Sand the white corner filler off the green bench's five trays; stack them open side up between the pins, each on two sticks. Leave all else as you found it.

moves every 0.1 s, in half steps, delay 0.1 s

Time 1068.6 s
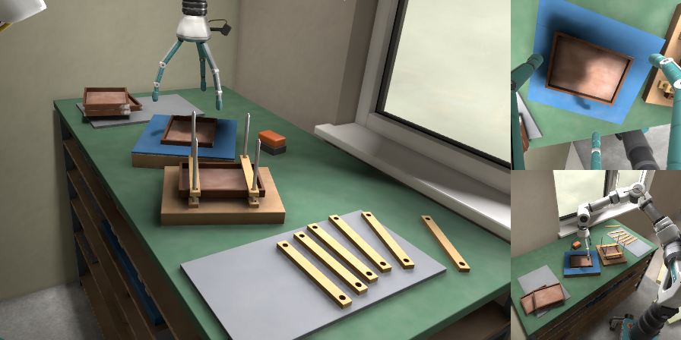C525 R466580525500600500485500401175t500406700i582547700m418548700e477474441

R491540539502472500500
R494524525502482498500
R495512512
hold
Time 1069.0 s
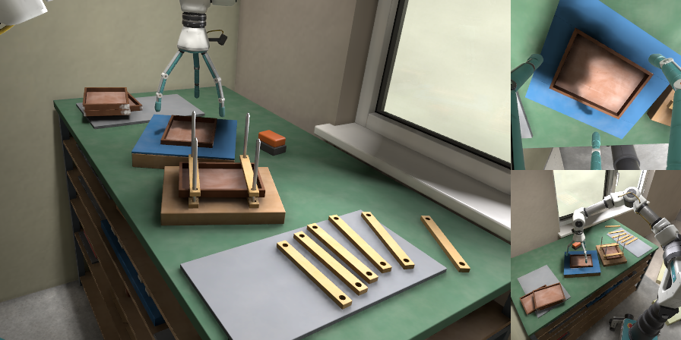C525 R465587531500600500501500400175t500406700i582547700m418548700e475479448

R496500498500498500500
hold
hold
hold
hold
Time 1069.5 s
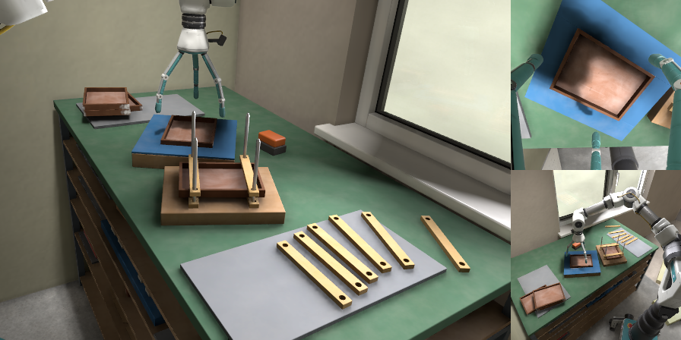C525 R465587532500600500502500400175t500406700i582547700m418548700e475480449

hold
R498496498
R500496498
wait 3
R496516496502500500500
R496538496504502500500
R497562494506502499500
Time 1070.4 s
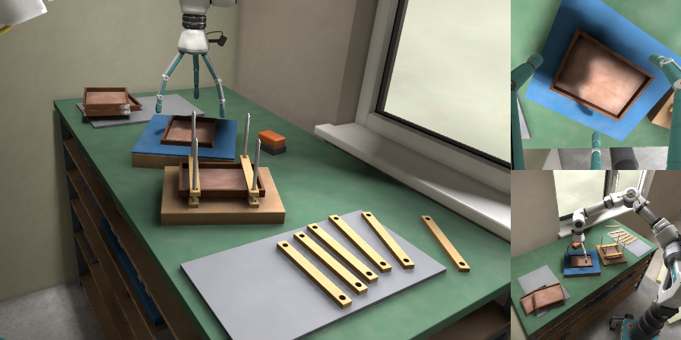C525 R465588531500600500502500400175t500406700i582547700m418548700e475480449

R498570498
R498562498
R496550498502500500500
R498528498
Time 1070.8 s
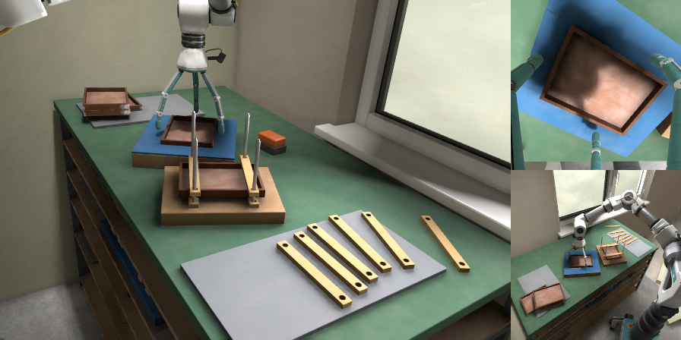C525 R465600531500600503501503400175t500406700i582547700m418548700e476484450

hold
hold
hold
Rt500502500i498499500m502499500
Rt500508500i493496500m507496500
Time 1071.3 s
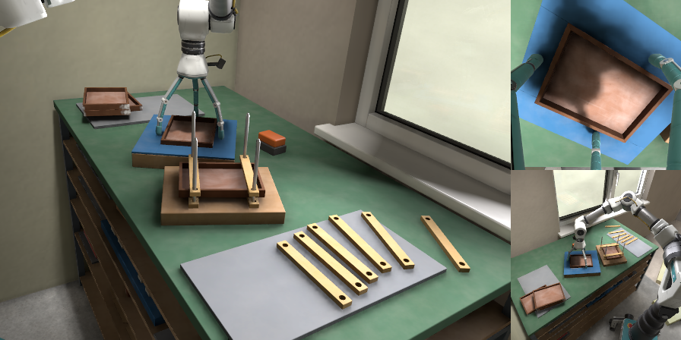C525 R465602531500600503501503400175t500406700i582547700m418547700e476486451

Rt500511500i490495500m510494500
Rt500511500i490495500m509494500
Rt500510500i491495500m509494500
Rt500510500i491494500m499501500
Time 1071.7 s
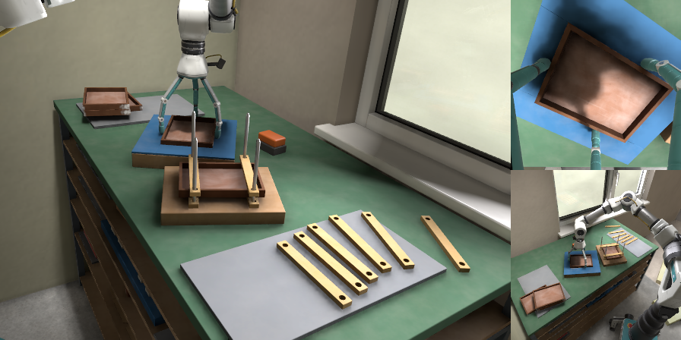C525 R465602531500600503501503400151t500419700i570541700m427541700e476486451

Rt500502500i497498501m505498501
Rt500506502i490495503m514493503
Rt500512502i482492503m523488503
R498498498t500514502i481492502
Ri481494502m521490503
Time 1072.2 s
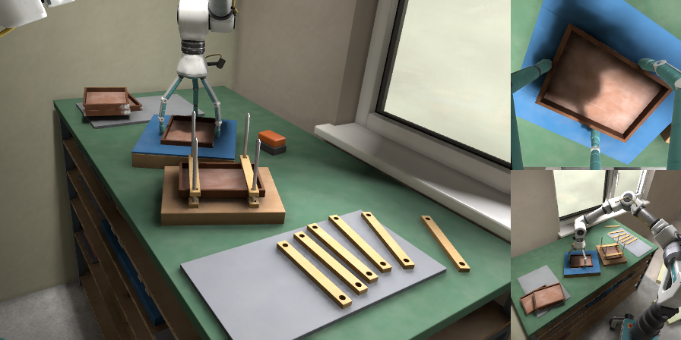C525 R465602531500600503501503400146t500421700i569538700m429539700e476486451

Ri481494502
Rt500512502i480494502m522491503
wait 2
R498478496
R499456494500504500500
R503428484500514500500e509470467
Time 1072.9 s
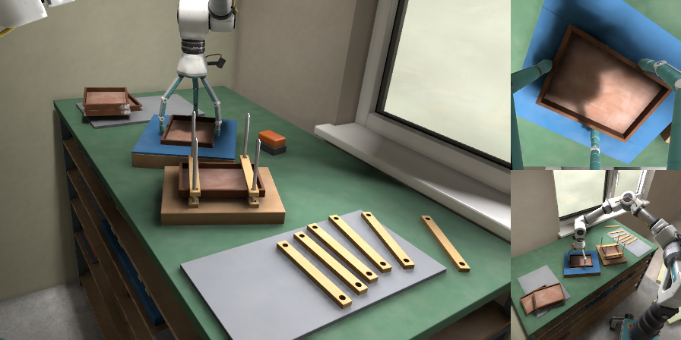C525 R465601531500600503501503400145t500422700i568538700m429539700e476486451

R507408471500526500500e510460457
R511396463500538500500t500509501i479493502m523492503e511452445
R514392457498546500500
R516392454498548500500
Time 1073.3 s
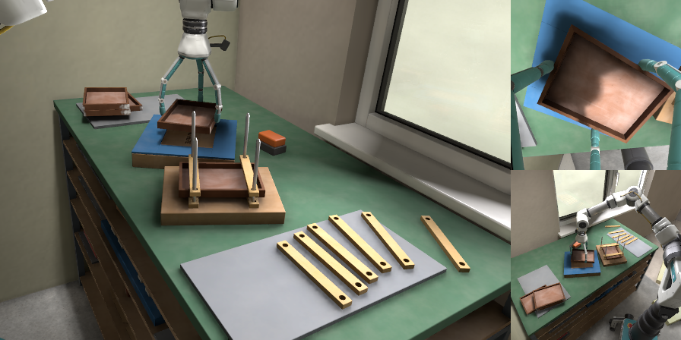C525 R467587527501600503486504401145t500424701i568539700m429540700e478479444

R516394452498550500500m523493503
R519402448498550500500
R521412440498550500500
R528432429498550500500i478494502
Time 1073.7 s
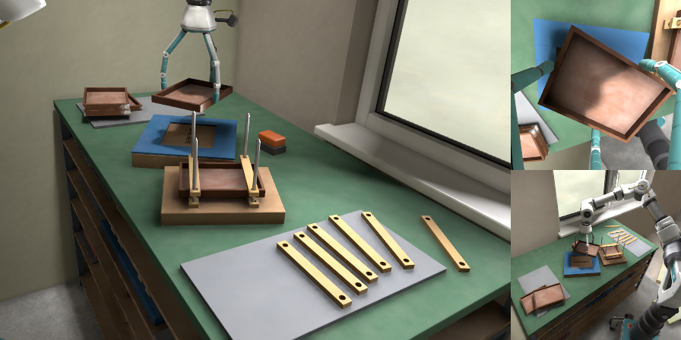C525 R470570519501600503459503409145t500425701i568540700m429540700e478469434

R531452417498550502500e521488416
R538472406498548502500e528502407
R541486398498548502500
R543494394498548500500t500507501m523493503
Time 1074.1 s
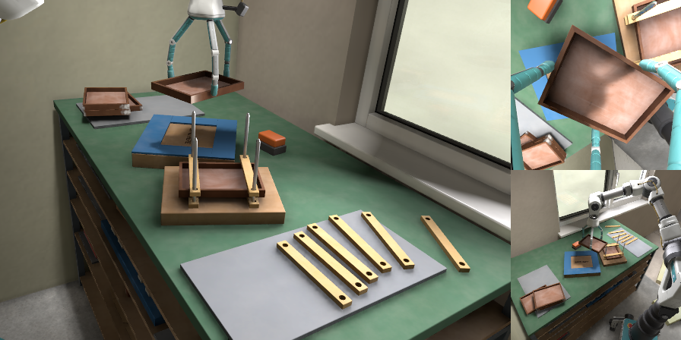C525 R476563506501600502435502424145t500425701i568540700m429541700e480465420

R540496392498550500500
R541498394498550500500
R543498394498550502500
R543498394498550502500
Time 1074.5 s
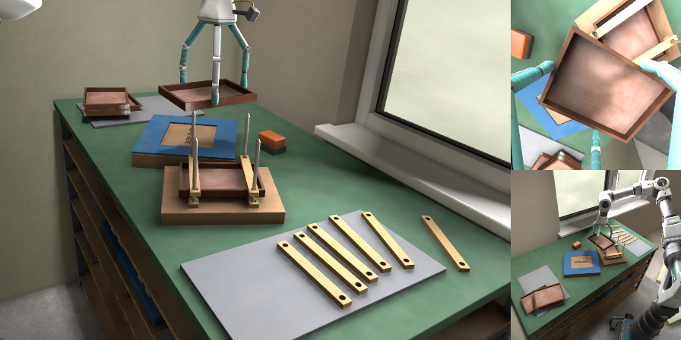C525 R484563488501600502416502446145t500425701i568540700m429541700e484467402

R543496394498548500500t500506501i478494502m523494503
R541496396498546500500e511560397
R536498404496542500500t500505501e510566405
R527498423496536500500i478495503e507562425
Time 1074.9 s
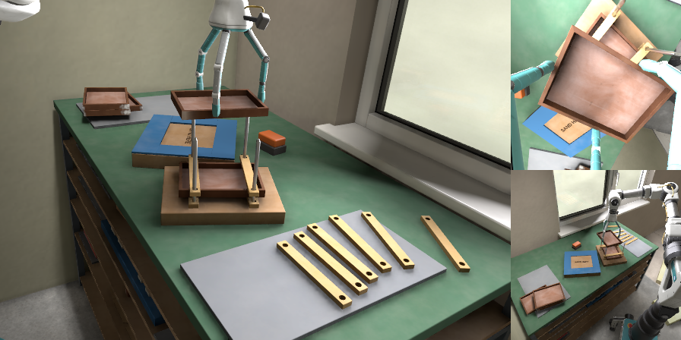C525 R491563470500600501404501471145t500425701i568540700m429541700e486475383

R519498444498526500500m524494503e503546447
R509498469498516500500e501526472
Ri476494502e501512488
hold
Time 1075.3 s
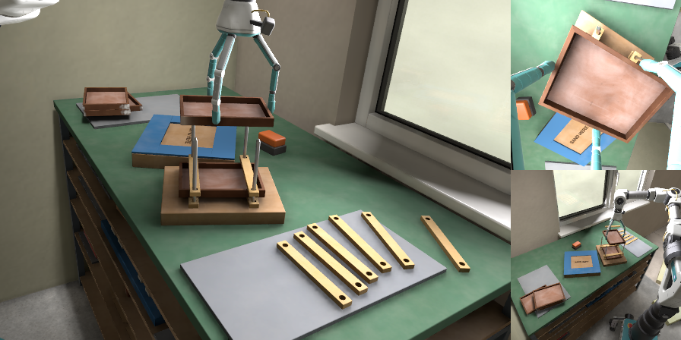C525 R495563462500600501401500485145t500425701i569541700m430542700e487483373

Ri476495502
Rt500504500i477495502
hold
R498504498m524494503
R498518498
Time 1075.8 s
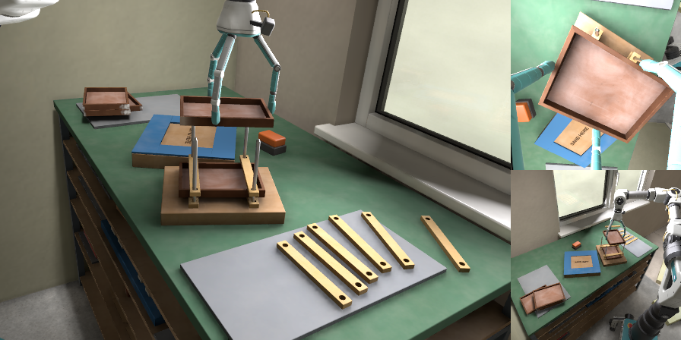C525 R495563461500600500401500486145t500425700i569541700m429542700e487483373

R498534496
R498544498
R498556498
R498570498
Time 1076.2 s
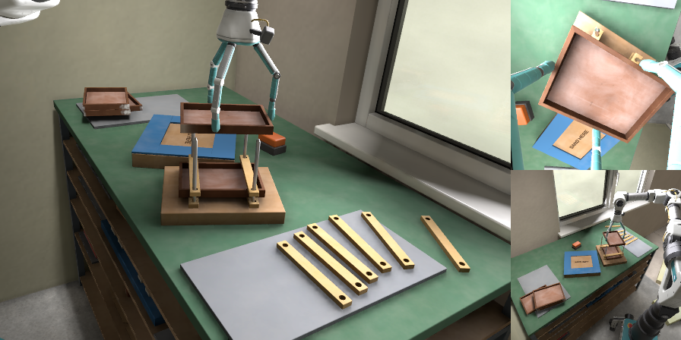C525 R495568461500600500401500486145t500425700i569541700m429542700e487485373

R498586498
R498594498
R496594498
R496582500
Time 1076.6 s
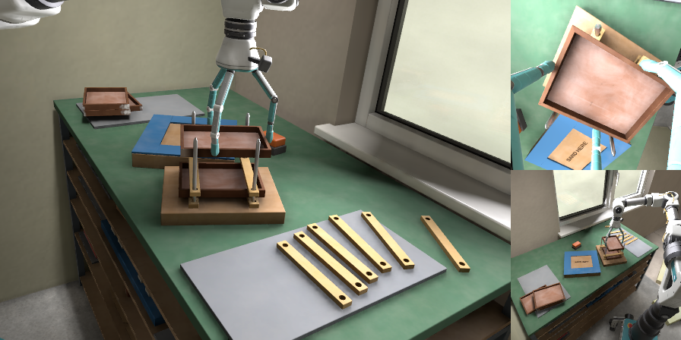C525 R495581461500600500401500485145t500425700i569541700m429542700e489490374

R496566500
R498546500
R498528500
hold
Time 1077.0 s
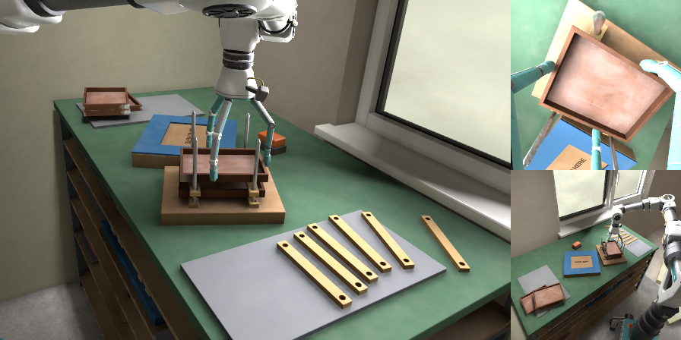C525 R495594461500600500401500485145t500425700i569541700m429542700e491495376

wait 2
Rt500503501i483496502m518495503
Rt500501500i494499501m506498501
Rt500499500i501500500m499500500
Rt500499500i501501500m499501500
Rt500498500i501501500m499501500
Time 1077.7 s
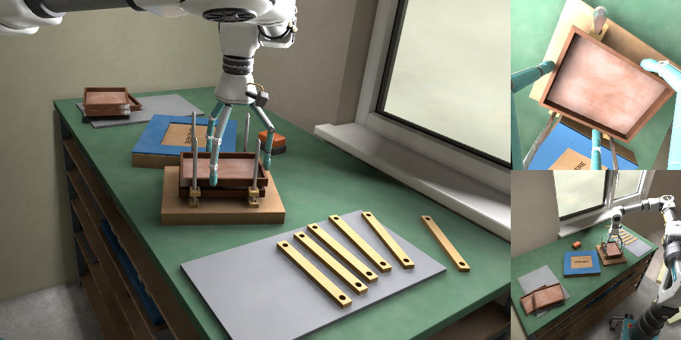C525 R495596461500600500401500485149t500424700i571542700m428543699e491496376

Rt500497500i501501500m499501500
Rt500492500i504503500m496503500
Rt500491499i505503500m495502500
Ri503501500m497501500
Rt500497499m501498500
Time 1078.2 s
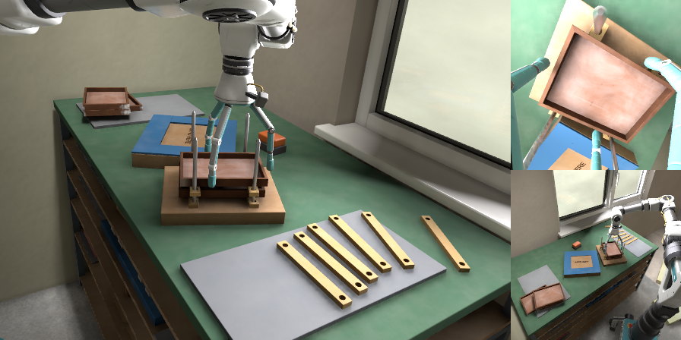C525 R495596461500600500401500485163t500415700i576545700m423545699e491496376

hold
Rt500499500
Ri500499500
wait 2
R498478500t500495500i504503500m495503500
R498456500t500493500i506504500m494504500
R496420500
